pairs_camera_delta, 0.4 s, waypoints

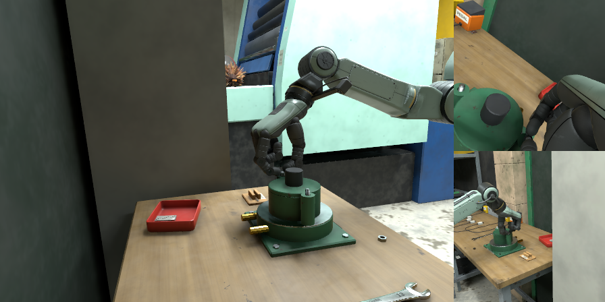R 115 52 658, 9 99 11, -94 12 -32, 0, tips 22 41 128, 25 68 131, 8 53 80, -13 49 71. Camera 1110, -5 -98 -21

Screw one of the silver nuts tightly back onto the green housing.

position x=+2 y=+2 z=+0 rotation rx=+2.0 ry=+30.8 rz=+6.8 thumb thumb_x=+0 thumb_y=+6 thumb_z=-3 index index_x=+0 index_y=-7 index_z=-4 middle middle_x=+0 middle_y=+1 middle_z=-4 ring ring_x=+0 ring_y=+1 ring_z=-3
